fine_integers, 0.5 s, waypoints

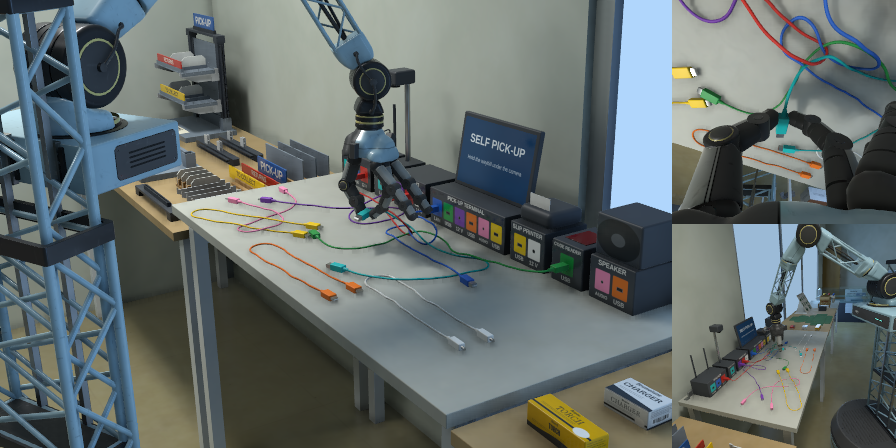R 634 -206 88, -6 1 -100, -2 -100 0, 9, tips 0 -18 175, 30 126 156, 0 14 177, -30 126 156. Base. Camera -932 -1194 705, 78 53 -33, 55 -83 -4
63356,-20637,8794,-31347,359,1015,888,0,-1812,17466,3034,12613,15558,0,1406,17684,-3034,12580,15570,0,0,0

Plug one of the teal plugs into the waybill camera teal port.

68045,-15860,14821,-30627,-8611,1248,52,0,1106,15915,3034,12600,15571,0,-2989,14982,-3034,12616,15537,0,0,0
